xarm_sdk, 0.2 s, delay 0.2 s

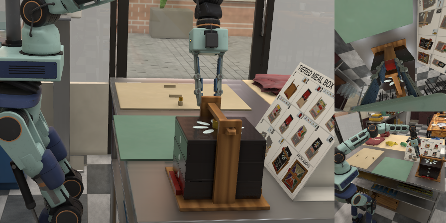R 506 -568 202, 0 -33 -94, 100 -1 0, 31. Base. Camera 185 -1966 578, 14 95 -28, 99 -14 5
arm.set_servo_cartesian([506.5, -568.2, 202.3, 179.9, 19.1, 89.6])
arm.set_gripper_position(190)
base.move(0.0, 0.0, 0.0)

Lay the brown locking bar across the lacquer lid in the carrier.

arm.set_servo_cartesian([506.4, -573.9, 202.3, 179.8, 19.5, 89.5])
arm.set_gripper_position(113)
